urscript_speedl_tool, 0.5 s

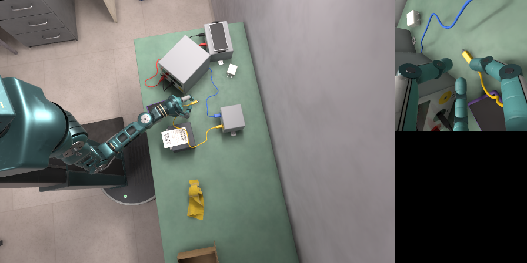R -47 1194 381, 59 70 40, -60 71 -37, 30, tips 0 -23 152, 20 12 152, -20 11 153. Base. Camera 1253, 0 98 19, 100 0 0

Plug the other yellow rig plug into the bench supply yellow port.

speedl(in_tool([-0.001, 0.005, 0.010, -0.01, 0.15, 0.10]), a=5)
rq_move(204)
set_thumb([0.000, 0.000, 0.000])
set_index([0.000, 0.000, 0.000])
set_middle([0.000, 0.000, 0.000])
set_base([0.000, 0.000, 0.000])
